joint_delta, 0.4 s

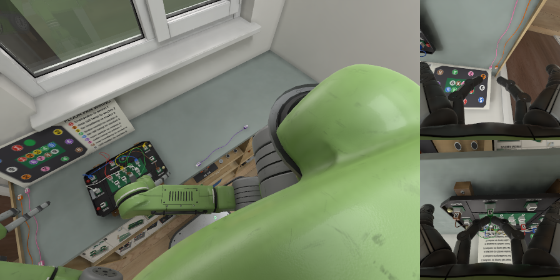R joints -56 -42 77 67 9 -104 -2, 383 65 55, 49 -1 -87, 2 100 0, 126, tips 18 -98 131, 18 104 128, -18 8 146, -18 -7 146. L joints 39 -13 47 95 60 -128 -67, 472 435 148, 49 8 -87, -17 99 0, 126, tips 18 98 131, 18 -104 128, -18 -21 146, -18 22 146. Torso joints 638. Base. Camera 82 -39 727, 39 -29 -87, -60 -80 0

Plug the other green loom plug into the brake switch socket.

R504501507497514488498500t500500500i500500500m500492497r500511496 L500500501499501498501500t500500500m500500500r500500500 B500500500
